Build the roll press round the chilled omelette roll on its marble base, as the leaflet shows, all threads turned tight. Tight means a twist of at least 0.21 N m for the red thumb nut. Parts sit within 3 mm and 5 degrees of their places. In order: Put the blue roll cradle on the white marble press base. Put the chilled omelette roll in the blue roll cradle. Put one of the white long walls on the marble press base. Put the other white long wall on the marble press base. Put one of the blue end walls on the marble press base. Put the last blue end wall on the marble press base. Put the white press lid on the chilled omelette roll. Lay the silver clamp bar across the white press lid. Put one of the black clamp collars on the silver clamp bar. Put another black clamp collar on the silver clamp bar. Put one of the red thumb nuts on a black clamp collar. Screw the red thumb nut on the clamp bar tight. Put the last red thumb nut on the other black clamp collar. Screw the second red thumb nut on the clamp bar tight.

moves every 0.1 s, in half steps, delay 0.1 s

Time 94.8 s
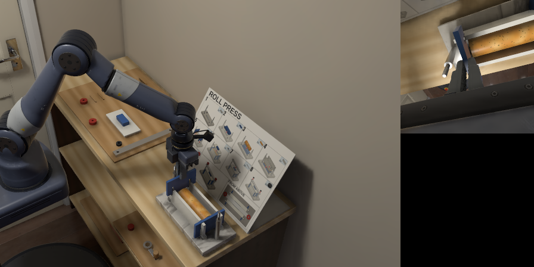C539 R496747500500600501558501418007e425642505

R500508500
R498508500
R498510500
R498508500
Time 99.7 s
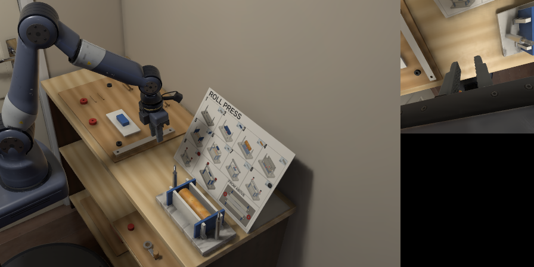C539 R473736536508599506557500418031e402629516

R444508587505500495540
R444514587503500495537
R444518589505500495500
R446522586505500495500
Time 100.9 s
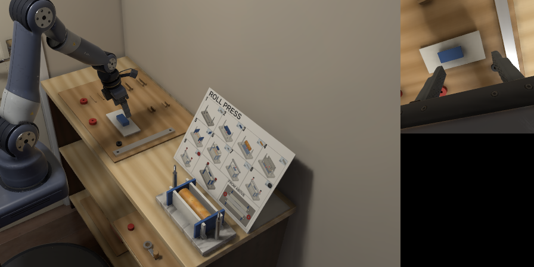C539 R437751592520597514556500417081e392630537

R476536537
R489528516502500500500
R497510505
hold
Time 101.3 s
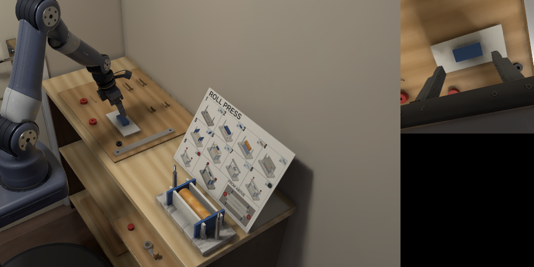C539 R432758599521597515556500417081e392634546

R502498498
hold
hold
hold
R501500496
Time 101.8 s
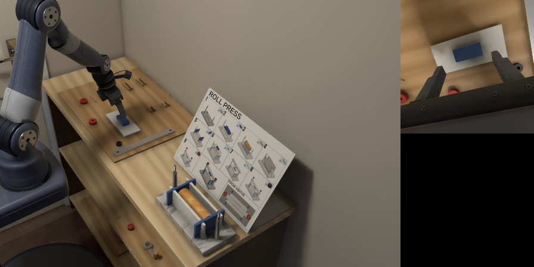C539 R432758599521597515556501417081e392634546

hold
R502498498
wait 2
R504516501
R507530505
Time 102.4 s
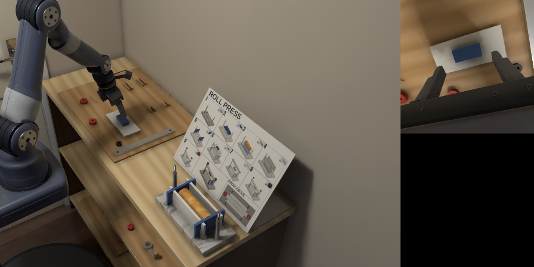C539 R433758599521597515556501417081e392634546

R509538507
R509538505
R509536503
R507530503
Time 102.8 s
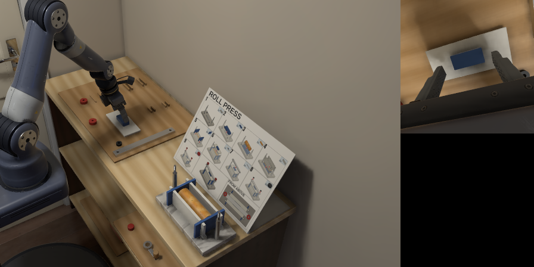C539 R435765600521597515556500417081e396638551

R505522503
R504514501
R502506500
hold
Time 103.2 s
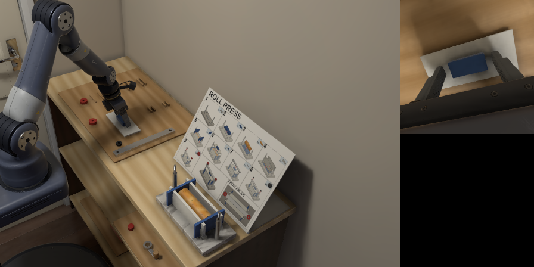C539 R436771601521597515556500417081e399642555

hold
R500500498500500500460
R500500498500500500460
R500498498500500500460
